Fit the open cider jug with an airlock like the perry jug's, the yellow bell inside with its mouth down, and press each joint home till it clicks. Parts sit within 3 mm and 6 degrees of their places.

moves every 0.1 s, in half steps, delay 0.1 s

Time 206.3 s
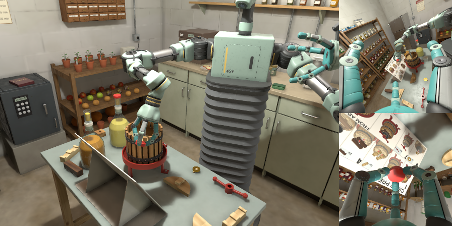C525 R471624456470588464579502438034t500477646i523514646m479512645e457567537 L602537449404507526525490596142t500582647i571459647m429459647e675594465

R399404546477508516500
R395414554482508509500
R392424564487508503500e477472594
R390438576496508495500e480470597
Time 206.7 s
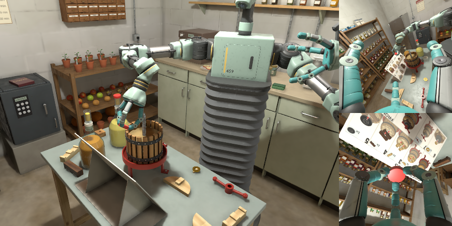C525 R454609462462581455576500435034t500477646i523514646m479513645e451562553 L602537449404507526525490596142t500582647i571459647m429459647e675594465

R389452585504510489500
R389470592514510482500
R393484597520510474500
R397496599525510470500
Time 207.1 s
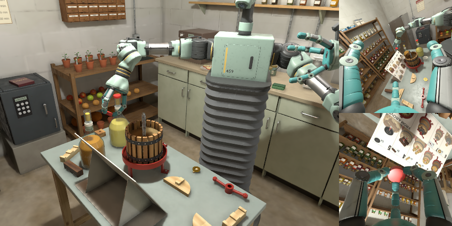C525 R436602476465584459573497431034t500477646i523514646m479513645e448558568 L602537449404507526525490596142t500582647i571459647m429459647e675594465

R402508602531510468500
R406514601533510467500
R409518601534510466500
R411518600535512467500
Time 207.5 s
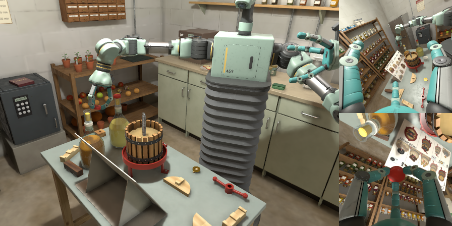C525 R420604492479595476568496427034t500477646i523514646m479513645e448557575 L602537449404507526525490596142t500582647i571459647m429459647e675594465

R414516595534510468500
R426514584532510473500
R443510567524506479500
R465506546517504486500
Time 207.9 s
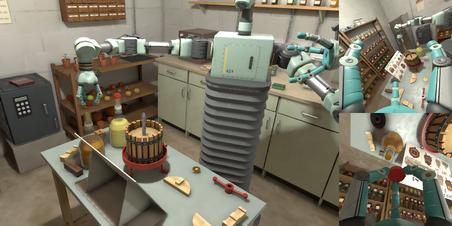C525 R406607507496600495563498422034t500477646i523514646m479513645e448555570 L602537449404507526525490596142t500582647i571459647m429459647e675594465

R483500526
Rt500523488m531485481
hold
hold
